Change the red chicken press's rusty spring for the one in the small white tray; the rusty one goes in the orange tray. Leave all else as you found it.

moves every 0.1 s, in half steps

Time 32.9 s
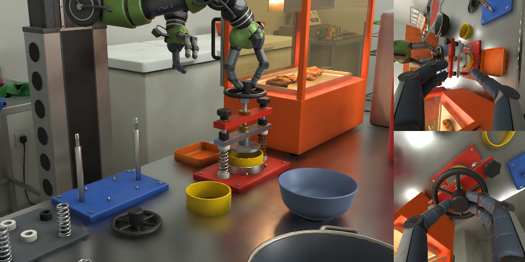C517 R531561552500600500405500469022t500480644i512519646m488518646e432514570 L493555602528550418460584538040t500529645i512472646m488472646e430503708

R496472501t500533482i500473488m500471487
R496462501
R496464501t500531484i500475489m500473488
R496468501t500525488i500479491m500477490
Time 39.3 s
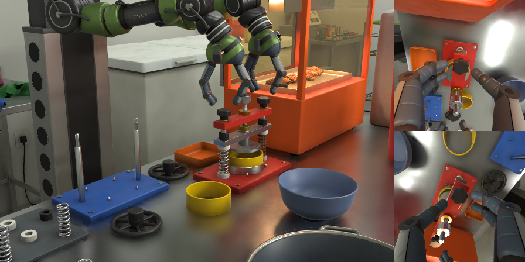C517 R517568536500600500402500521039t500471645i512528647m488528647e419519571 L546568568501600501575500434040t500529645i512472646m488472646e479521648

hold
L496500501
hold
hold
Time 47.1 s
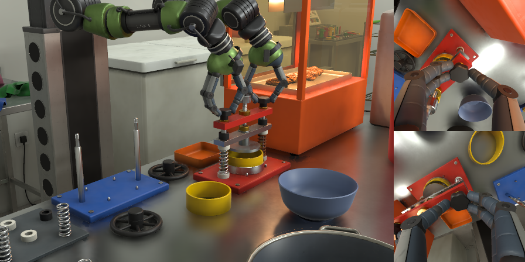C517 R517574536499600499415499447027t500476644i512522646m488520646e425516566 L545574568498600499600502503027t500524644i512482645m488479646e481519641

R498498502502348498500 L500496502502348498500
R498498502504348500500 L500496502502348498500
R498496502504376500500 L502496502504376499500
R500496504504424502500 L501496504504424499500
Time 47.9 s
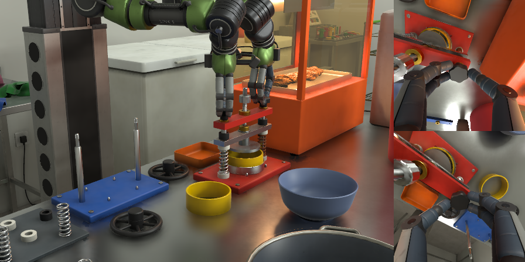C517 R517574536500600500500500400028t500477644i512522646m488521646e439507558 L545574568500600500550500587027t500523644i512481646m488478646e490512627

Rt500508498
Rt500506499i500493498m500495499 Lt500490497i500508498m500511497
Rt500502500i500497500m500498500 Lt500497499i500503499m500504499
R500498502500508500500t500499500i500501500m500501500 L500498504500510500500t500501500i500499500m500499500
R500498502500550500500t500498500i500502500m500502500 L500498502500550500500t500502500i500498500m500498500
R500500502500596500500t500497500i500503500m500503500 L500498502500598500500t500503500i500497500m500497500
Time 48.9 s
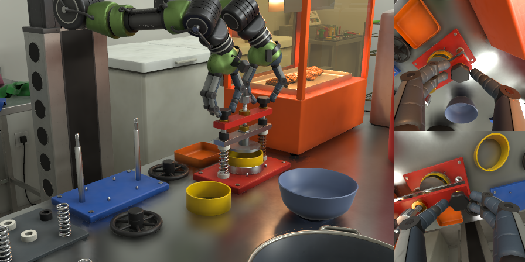C517 R517574536499600500415499447036t500473645i512527647m488525646e426515564 L545574568499600501600501504036t500528645i512475646m488473647e482518639

R500500502498642498500t500504501 L500498500498642498500t500500501m500505500
R502498500498634498500t500501500i500499500m500499500 L500498500498634498500t500501501
R502498500498600498500t500504498i500498499m500498499 L502498498496600498500t500498499i500501499m500501499
R500498500t500510497i500495498m500495498 L500498500496556498500t500492498i500504498m500503499
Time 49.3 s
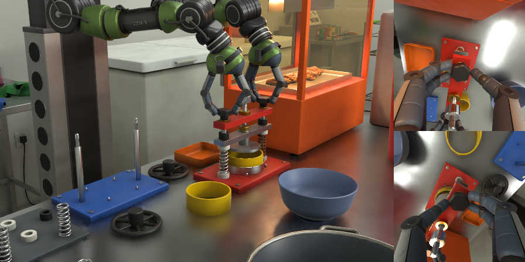C517 R517574536500600500401500516031t500475645i512523646m488523646e419519571 L545574568500600500577500437032t500528645i512479646m488478646e479521647

R498498502500490498500t500515495i500490497m500490497 L498498500498490500500t500484496i500509497m500509498
R496498501500434500500i500490497m500490497 L496498501500432500500t500483495i500511497m500511497
R496498501500390500500t500515495i500488496m500488496 L496498501502390502500m500511497
R496498501500366500500 L496498503502366500500i500510497m500511497
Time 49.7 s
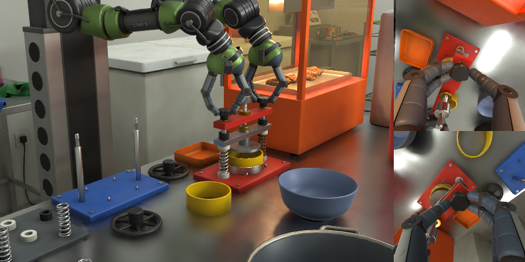C517 R517574536499600499402499479027t500477645i512521646m488521646e421518569 L545574568499600500595501470027t500525645i512482646m488479646e479520646

R496498501502354500500 L498498504500354500500
R496498501502350500500i500489497m500489497 L498498504502350498500
R496498501502348500500 L498498504502348498500
R496498501502348500500 L498498504504350499500
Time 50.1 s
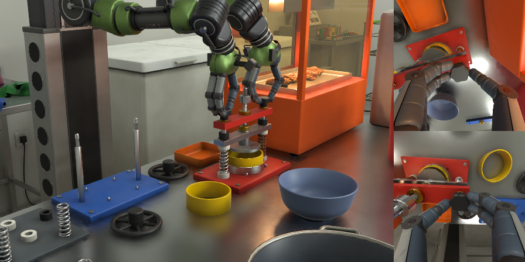C517 R517574536500600498445499417027t500477645i512521646m488521646e430513562 L545574568499600499589502545027t500524645i512481646m488479646e484517635

R498496502504372500500t500508497i500494498m500494498 L500498504504374499500t500492498i500506498m500507498
R498496502504420500500t500501500i500499500m500499500 L500496504502420498500t500499500i500501500m500501500
R498496504502486500500t500499500i500502500m500502500 L499498506502488500500t500502500i500499500m500499500
R498498504500558500500t500498500i500503500m500503500 L500498504500560500500t500503500i500498500m500498500
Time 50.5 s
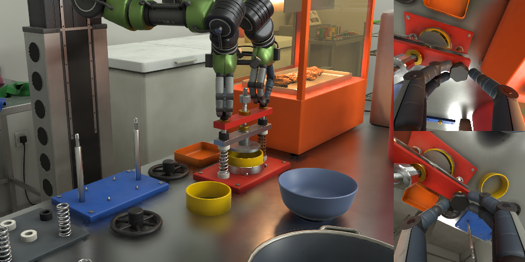C517 R517574536500600499492499400031t500475645i512523646m488522646e439508558 L545574568500600500556500583031t500526645i512479646m488477647e489512627

R498498504500610500500t500497500i500504500m500504500 L500498504500612500500t500504500i500497500m500497500
R498498502500638500500 L498498502500640500500
R498498502500646498500 L498498502500648498500t500501500
R498498502500646498500i500502500m500502500 L500498500498650498500t500499500i500496500m500498500
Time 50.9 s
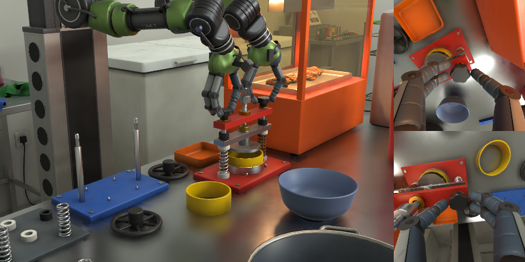C517 R517574536499600499423499436036t500472645i512526646m488525646e428514563 L545574568499600500598501518036t500529645i512477646m488474647e483518637

R500498502500644498500t500504500i500496500m500496500 L502498500498648498500t500497501i500502500m500505500
R500498502500638498500 L502496500496640498500t500500501i500501500m500502500
R502498502499624496500t500499500 L500496498496624498500t500495499i500505499m500505499
R500498502499584496500t500501500i500501500m500501500 L500498498496584498500t500489497i500509498m500507498
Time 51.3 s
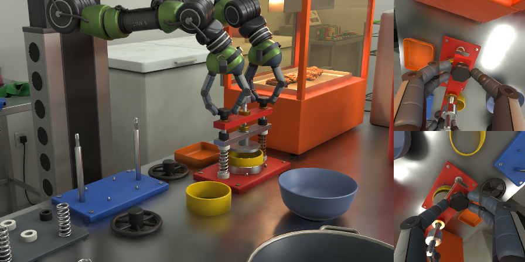C517 R517574536499600500400499503032t500473645i512522646m488522646e420518570 L545574568499600500585501448034t500528646i512477646m488477647e479521647

R498498502498532498500t500506498i500497499m500497499 L500498500498532498500t500484495i500511497m500511497
R498498502500466500500t500513497i500493498m500492498 L496498501500466500500t500486495m500509497
R496500501500414502500t500511497 L496498501500414500500t500485495i500510497m500512496
R496500501500378500500m500494498 L496498501500378500500
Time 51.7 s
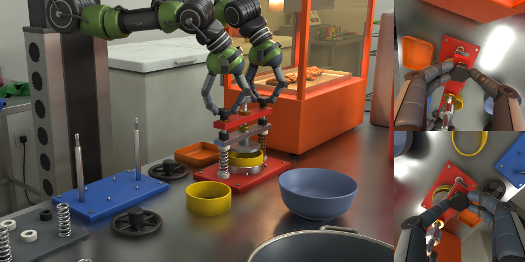C517 R517574536499600499400499490028t500476645i512522646m488521646e420518570 L545574568499600500591501459027t500525644i512482645m488479646e479521647

R496498501500360500500t500511497i500492498m500493498 L496496501500360498500m500511497
R496498501502352498500t500512496i500491497m500492497 L498496502500352498500
R498498502502350500500t500513495 L498496502502350498500
R498498502502350500500i500491497 L500496502502350498500
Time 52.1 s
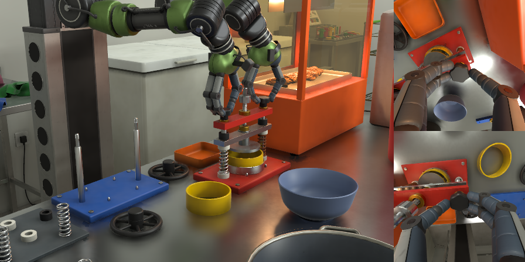C517 R517574536500600498443499418027t500476644i512521646m488520645e428514563 L545574568499600499590502543027t500525644i512482645m488479646e483518637

R498498502502352500500t500513497m500492498 L500496504502354498500t500487496i500508498m500510497
R498496502504390500500t500505499i500496499m500496499 L500496504502392498500t500495499i500503499m500504499
Rt500499500i500501500m500501500 Lt500501500i500500499m500500499
R498498502502518500500t500498500i500502500m500502500 L500498504502518500500t500503500i500499500m500499500
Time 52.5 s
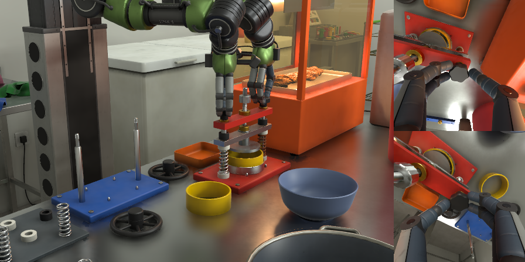C517 R517574536500600500497500400030t500475644i512522646m488521646e439508558 L545574568500600499552500585030t500525645i512480646m488477646e489513627

R498498504500580500500t500497500i500503500m500503500 L500498504500582500500t500504500i500498500m500498500
R498498504500624500500 L500498504500628500500
R498496504500642500500 L500498504500646500500t500501500
R498498502500648498500i500502500m500503500 L500498502500650498500t500499500
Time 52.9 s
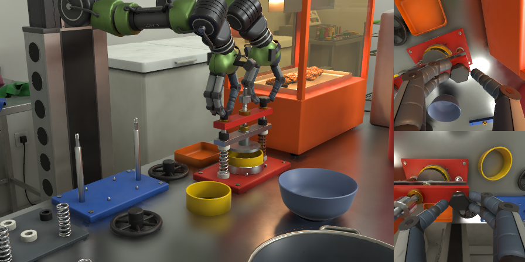C517 R517574536499600499433499426035t500472644i512525646m488524646e430513562 L545574568498600500595502531034t500528645i512479646m488476646e484517635

R500498502500648498500t500501501i500499501m500500501 L500498500498650498500t500499501i500500501m500502501
R500500502500642498500t500503501i500497501m500497501 L500498500498644498500t500497501m500504500
R500498502500636498500 L500498498496638498500t500499500m500501500
R500498502498608498500t500501500i500499500m500500499 L500496498496608498500t500494499i500504499m500503499
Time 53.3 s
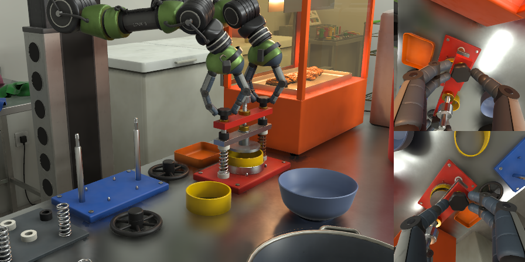C517 R517574536499600500400499501032t500474646i512523647m488522647e420518569 L545574568499600501586501449033t500528645i512478647m488478646e479520646

R500498500498566498500t500505498i500497499m500498499 L500496498496566498500t500488496i500508497m500507497
R498498500498504498500t500511496i500493497m500493497 L498498500498504498500t500485495i500511496m500510497
R496500501500444500500t500512496i500491497m500492498 L496498501500444500500i500508497
R496498501500398500500i500491497m500492498 L496496501500398500500t500485495i500510497m500511497
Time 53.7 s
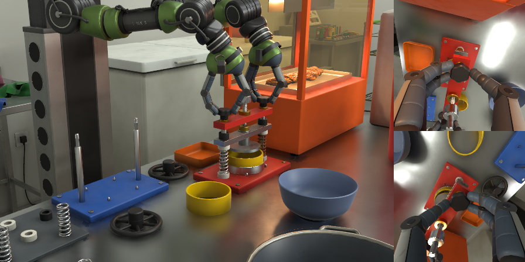C517 R517574536499600500400499501028t500476644i512522646m488520645e419519570 L545574568499600500586501449028t500526644i512482645m488480646e479521647

R496498501500370500500t500514496i500489497m500491498 L496496501500370500500
R496498501502356500500m500491498 L496496501500356498500
R498498502502350500500i500489497 L498496502500350498500
R498498502502348500500 L498496502502348498500
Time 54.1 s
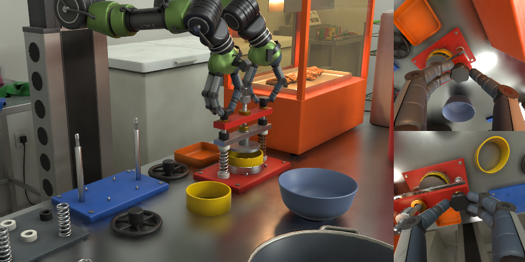C517 R517574536499600499432498426027t500476644i512521646m488520646e427515564 L545574568499600499595502530027t500525644i512482645m488479646e482518639

R498498502502350500500m500491497 L500496502502350498500
R498496502504364500500 L500496504504366499500
R498496504504408500500 L501496504502410498500
hold
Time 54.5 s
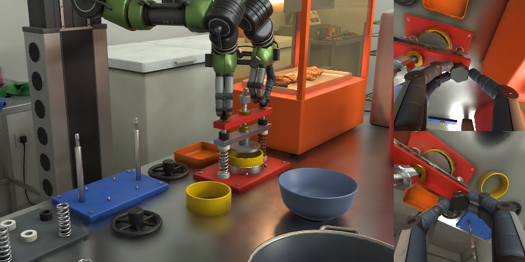C517 R517574536500600500497500400027t500476644i512521646m488520646e439508558 L545574568500600499552501585027t500524644i512481646m488479646e489513627

hold
L499496506502498500500
hold
hold
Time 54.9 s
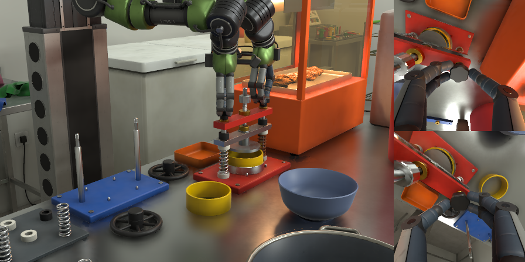C517 R517574536500600500499500400027t500476644i512522646m488520646e440507558 L545574568500600500550500587027t500524644i512481646m488478646e490512626

L498498502500500500500t500487497i500511497m500513496
hold
hold
L500498504
L498498502500500500500
Ri500488496m500489497
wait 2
R498498502t500511497i500490497m500490497 L500498504t500489496i500509497m500511497
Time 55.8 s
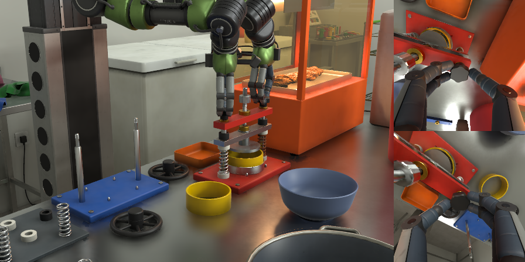C517 R517574536500600500499500400027t500477644i512522646m488521646e440507558 L545574568499600500549501587027t500524645i512482646m488479646e490512626

R498498500500508500500t500505499i500496499m500496499 L500498502500510498500t500495499i500504499m500505499
R500498500500548500500t500499500i500501500m500501500 L500498502500552498500t500501500i500499500m500499500
R500498500500596500500t500498500i500502500m500502500 L500498502500598500500t500502500i500498500m500498500
R500498502500632500500t500498500i500503500m500503500 L500498502500632500500t500503500i500497500m500497500
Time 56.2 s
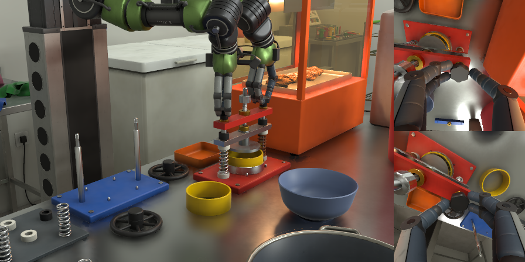C517 R517574536500600500485500401030t500475645i512522646m488522646e436510559 L545574568500600500563500578030t500526645i512480646m488478646e487514629

R498498502500644498500t500498500i500503500m500503500 L500498502500644500500t500503500i500497500m500496500
R498498502500648498500 L498498502498648498500
R498500502498646498500t500503501i500496501m500497501 L500498502498646498500t500496500i500501500m500504500
R498498502498642498500i500496500 L500498502498642498500m500504500
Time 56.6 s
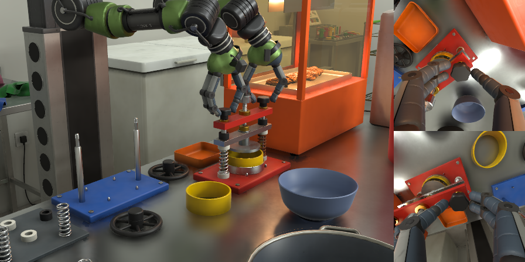C517 R517574536499600500410499456035t500473645i512525647m488524646e424517566 L545574568499600501600501493035t500528645i512477646m488475646e481519642

R500498502498634498500t500500501i500499500m500501500 L500498500498634498500t500501500m500504500
R500498502500600498500t500504498i500498499m500499499 L500498498496600498500t500497499m500500499
R500498500500556498500t500510496i500495498m500495498 L498498498496556500500t500492498i500505499m500503499
R498498500500490498500t500514495i500491497m500491497 L498498500498490500500t500485495i500510497m500508497
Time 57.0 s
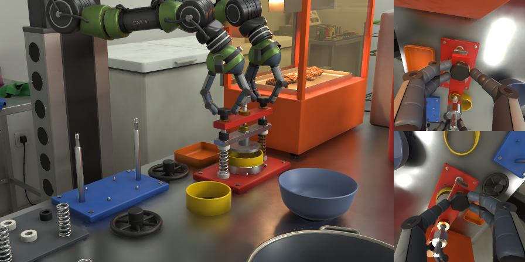C517 R517574536500600500401500516030t500475645i512522646m488523646e419519571 L545574568500600500577500437031t500527645i512479646m488478646e479521648

R498498502500434500500t500511496 L496498501500432500500t500484495i500512496m500510497
R496498501500390500500t500512497i500490497m500491498 L496498501500390500500i500512496m500510497
R496498501500366500500t500513496i500489497m500490498 L496498501500366500500
R496498501500354498500t500514496i500488497 L498498502500354500500
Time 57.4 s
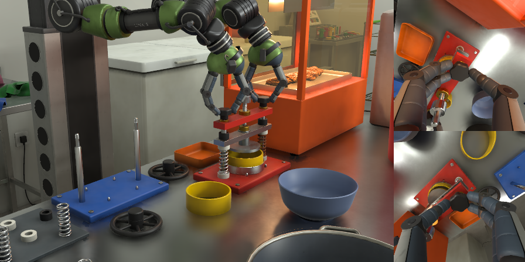C517 R517574536499600499405499469027t500476645i512521646m488521646e422517567 L545574568499600499598501480027t500525644i512480646m488480645e480520644

R498498502502350498500m500490497 L498498502502350500500m500509498
R498498502502348498500 L498498504502348498500
R498498502502348500500 L498498504502350498500
R498496502504372500500t500508498i500494499m500495499 L498496504504374499500t500492498i500506499m500505499
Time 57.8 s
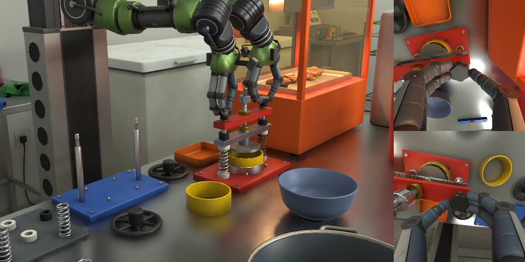C517 R517574536500600498454499411027t500476645i512521646m488520646e434511560 L545574568500600498583501555027t500524644i512480646m488480646e486515631

R498496502504420500500t500501500i500499500m500499500 L498496504504422500500t500499500i500501500m500501500
R498498502502486500500t500499500i500502500m500502500 L498498504502488500500t500502500i500499500m500499500
R496498501500558500500t500498500i500503500m500503500 L498498504500558500500t500503500i500498500m500498500
R496498503500610500500t500497500i500504500m500504500 L498498504500610500500t500503500i500498500m500498500
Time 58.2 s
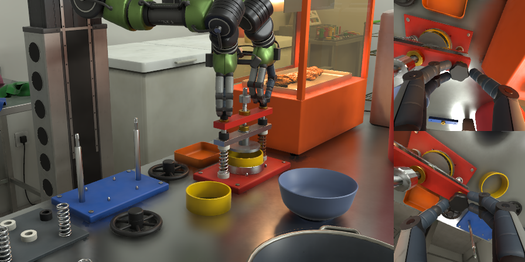C517 R517574535500600499486499401032t500473645i512522646m488522646e437509558 L545574568500600500561500579032t500527645i512478646m488478646e488513628

R498498504500638500500 L498498502500638500500
R498498504500646498500 L498498500500648500500t500500499
R500498502500646498500t500501500i500503500m500503500 L500498500498650498500t500499500i500497500m500498500
R500500502500644498500t500504500i500496500m500496500 L502498500498646498500t500500501i500501500m500500501
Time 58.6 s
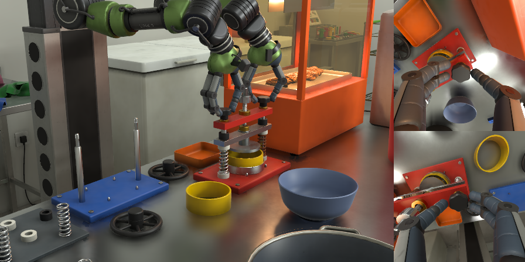C517 R517574536499600499417499445037t500472645i512526646m488525646e425516565 L545574568498600501600502506035t500528644i512476646m488476646e482519640

R500498500500638498500 L500498500496640498500t500495500i500505499m500504500
R500498502500624498500t500499500 L500496500496624498500t500489498i500510498m500509498
R500498500499584496500t500502500i500500499m500501500 L500496500496584498500t500484495i500512496m500512496
R500498502498532498500t500508498i500497499m500497499 L498498500498532498500i500509497m500509497
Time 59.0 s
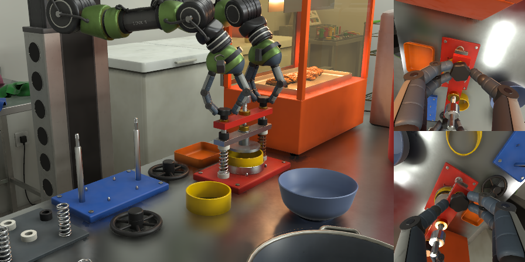C517 R517574536499600500401499510032t500473645i512522646m488522646e419519571 L545574568499600500581501441029t500526645i512481646m488480646e479521648

R498498502500466500500t500514495i500492497m500492497 L498496500500466500500t500484495i500511497m500510497
R498498502500414500500t500514495i500490497m500489497 L496496500500414500500t500485495
R496498501500378500500t500515496i500488497m500488497 L496496501500378500500
R496498503500360500500t500514496m500489497 L496496501500360498500
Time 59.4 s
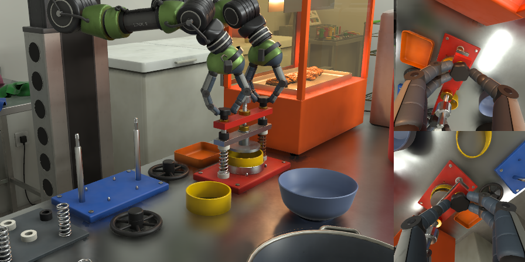C517 R517574536499600499402499480027t500477644i512521646m488522646e421518568 L545574568499600500595501468027t500525645i512481646m488480646e479520645

R496496503502352500500 L498496502500352498500m500510497
R496498501502350500500i500490497 L498496502502348498500
R496498501504350500500 L498496502502348498500
R496498501502354500500t500513496i500491497m500492497 L498496504502354498500t500487496i500509497m500509497
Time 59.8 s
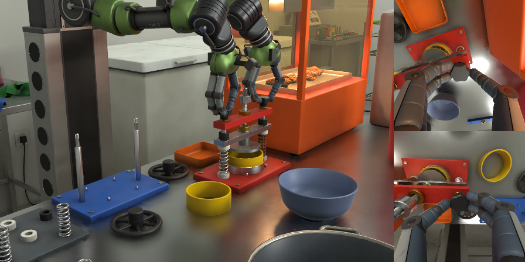C517 R517574536500600499453499412027t500476645i512520646m488521646e432512561 L545574568499600499585501553027t500525644i512481646m488480646e485516633

R496496503504390500500t500505499i500496499m500497499 L500496504502392498500t500495499i500504499m500504499
R496496503502442500500t500499500i500501500m500501500 L500496504502444500500t500501500i500499500m500499500
R496498501502518500500t500498500i500502500m500502500 L498496504502520500500t500502500i500499500m500499500
R496498501500582502500t500497500i500503500m500503500 L498498504500584500500t500503500i500498500m500498500
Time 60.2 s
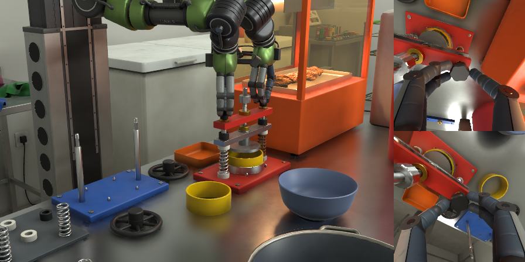C517 R517574536501600500494500400031t500474645i512522646m488523646e439508558 L545574568500600499555501584031t500527645i512479646m488478646e489512627

R496498501500626500500i500503500m500503500 L498498504500626500500t500503500i500498500m500498500
R498496502500644500500 L498498504500642498500
R498498502500648498500t500499500 L498498502500648498500t500501500i500497500m500497500
R500498502500648498500t500501501i500498501m500499501 L500498500498648498500t500499501i500501501m500501501
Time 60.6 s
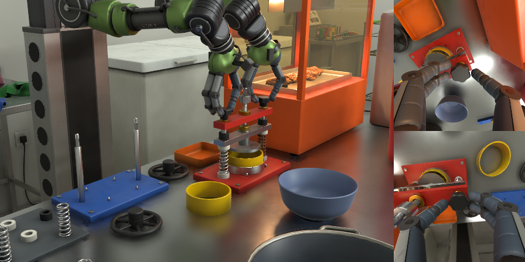C517 R517573536499600500425499434036t500472645i512524646m488525646e427515564 L545574568499600500598501520036t500529645i512477646m488476646e482518638

R500500502500642498500t500504501i500497501m500496501 L502498498498644498500t500496501m500503501
R502498502498636498500t500499500i500497500 L502498498496636498500t500498500i500501500m500501500
R502498502498608498500t500502499i500499499m500499499 L500498500496608498500t500493498i500505498m500504498
R500498502498566498500t500507497i500496498m500497498 L500498500496566498500t500488496i500509497m500508497
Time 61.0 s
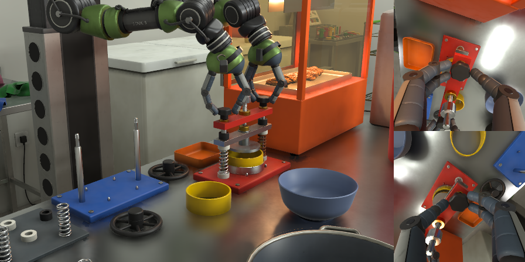C517 R517573536499600500400499509033t500473645i512522647m488523647e420518570 L545574568500600500582500443031t500527645i512479646m488478646e479521647

R498498502500504498500t500516496i500489497m500490497 L498498502498506500500t500487496i500510497m500509497
R498498502500442500500m500489497 L498498502500444500500t500485495i500512496m500510497
R498498502500398500500t500513496i500489497 L498496502502396500500t500486496
R498498502500370500500t500511497i500491497m500492498 L498496502502368500500i500511497
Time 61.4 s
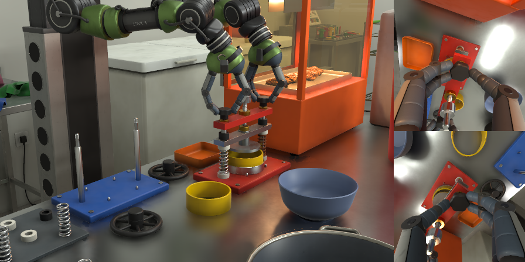C517 R517573536499600500400499491028t500476645i512520646m488521646e420518569 L545574568499600500590501457028t500525644i512481646m488481645e479520646

R496498501500358500500m500493498 L498496502500356498500
R496498501502352500500t500512496i500490497m500491498 L498496502500352498500
R498498502502350500500t500514495i500489496m500490497 L498496504502352498500
R496498501502350500500t500515495i500488496m500489497 L498496504502352500500
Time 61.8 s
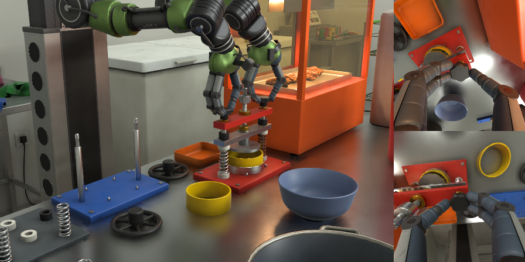C517 R517573536500600499441499419027t500476645i512520646m488521646e430513562 L545574568499600499591501541027t500525644i512481646m488480645e484517635

R496498501502364500500 L498496504502366500500
R496496503502410500500 L497496506502410500500
R496496501502456502500m500490497 L497496506502456500500
hold
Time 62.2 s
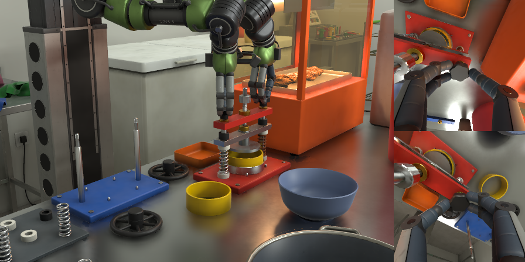C517 R517573536501600500499500400027t500476644i512520646m488521646e439508558 L545574568500600499551501586027t500524644i512480646m488480646e490512626

Rt500512497i500491498m500492498
Li500512496m500511497
Rt500513496i500490497 L498498504500500500500
R496498501m500491497
hold
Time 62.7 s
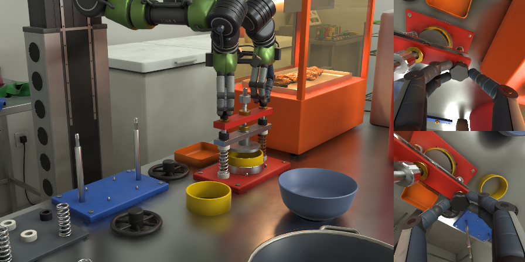C517 R517573536500600500500500400028t500476645i512520646m488521646e440507558 L545574568500600500549501587027t500524644i512480646m488479646e490512626

hold
Rt500510497i500492497m500493498 L498498504500502500500t500490497i500510497m500509498
R498498504500510500500t500503499i500497499m500498499 L498496504500512500500t500497499i500503499m500503499
R498498502500550500500t500499500i500501500m500501500 L498498504500552500500t500501500i500499500m500499500
R498498502500596500500t500498500i500502500m500502500 L498498502500598500500t500502500i500498500m500498500
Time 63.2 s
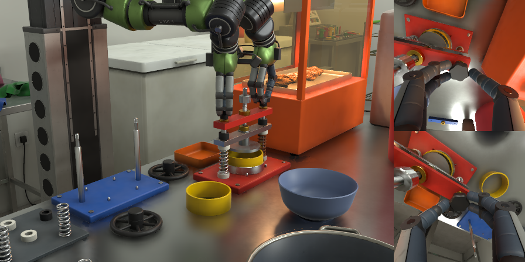C517 R517573536500600500485500401030t500474645i512521646m488522646e439508558 L545574568499600500562501579030t500525645i512478647m488478646e489512627

R498498502500632500500t500497500i500503500m500503500 L498498502500634500500t500503500i500497500m500497500
R498498504500644498500t500497500i500504500m500503500 L498498502498648498500m500497500
R498498504500648498500i500503500 L498498502498650498500t500502500
R498500502500646498500t500503500i500497500m500497500 L500498500498650498500t500501501i500503500m500503501
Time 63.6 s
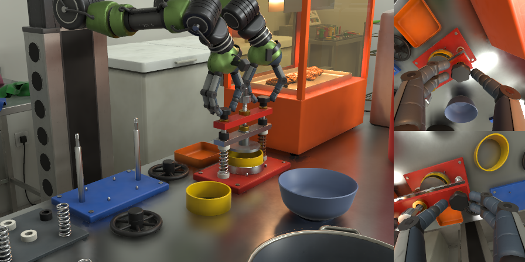C517 R517573536499600500415499447036t500471645i512525646m488525646e426515564 L545574568498600500600501505036t500529645i512476647m488475646e482518639

R500500502498644498500 L502498500498644498500t500497500i500503499m500502500
R502498500498636498500 L502498500496636498500t500491498i500507498m500506498
R502498500498600498500t500501500i500499500m500499500 L502496500496600498500t500485496i500511497m500510497
Rt500507499i500496499m500496499 Lt500485495i500510497m500510497
